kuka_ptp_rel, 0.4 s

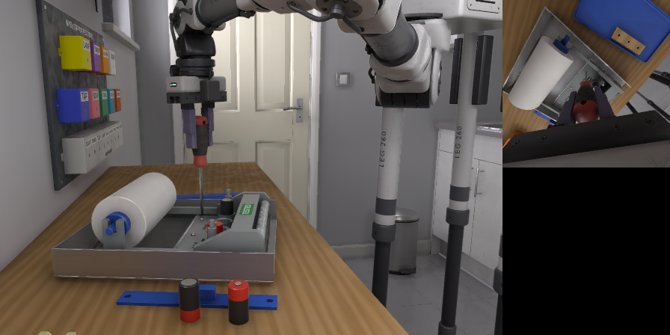R joints -36 108 82 122 70 87 -18, 586 -184 181, -1 0 -100, -93 -37 1, 31. Torso joints 674. Base. Camera 861 564 278, -45 -87 -19, -89 46 -1

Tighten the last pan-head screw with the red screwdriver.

PTP_REL {A1 0.03, A2 1.46, A3 0.91, A4 -0.04, A5 -0.93, A6 -1.48, A7 -47.95}
GRIP(20.9)
